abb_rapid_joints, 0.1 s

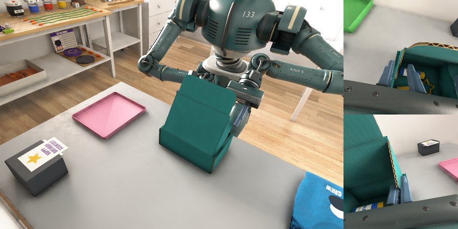R joints 42 18 -84 113 -38 -98 86, 472 -34 112, 98 -13 -17, -14 -99 -3, 3. L joints 73 53 -84 135 27 -81 79, 471 158 164, 78 -6 -62, -10 -99 -2, 30. Torso joints 312. Base. Camera 1028 227 600, -69 -35 -63, -49 87 6
T_ROB_R: MoveAbsJ [41.7,17.9,-84.4,112.7,-37.6,-98.2,86.0], vmax, fine, tool0;
T_ROB_R: g_MoveTo 2.6;
T_ROB_L: MoveAbsJ [72.8,53.0,-84.1,134.9,26.9,-80.5,78.6], vmax, fine, tool0;
T_ROB_L: g_MoveTo 29.5;
Set_torso [312.2];
Set_base [0.0,0.0,0.0];

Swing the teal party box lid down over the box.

T_ROB_R: MoveAbsJ [41.5,17.8,-84.2,112.6,-37.1,-98.4,86.0], vmax, fine, tool0;
T_ROB_R: g_MoveTo 4.6;
T_ROB_L: MoveAbsJ [81.9,51.8,-79.8,134.4,49.1,-85.8,66.8], vmax, fine, tool0;
